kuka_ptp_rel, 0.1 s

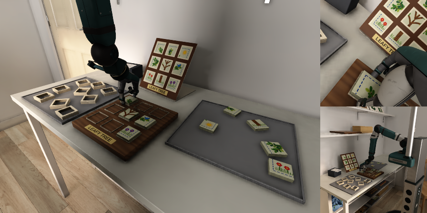R joints -13 62 112 -31 10, 551 138 39, -1 11 -99, 100 9 0, 30, tips 15 15 124, 15 76 126, 7 44 68. Torso joints 782. Camera 172 -353 351, 66 57 -50, 66 -75 2

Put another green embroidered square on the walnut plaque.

PTP_REL {A1 -0.02, A2 -0.01, A3 0.06, A4 -0.06, A5 0.01}
GRIP(28.8)
SET_thumb({thumb_x -0.5, thumb_y -2.6, thumb_z 0.0})
SET_index({index_x 0.0, index_y 2.1, index_z 0.0})
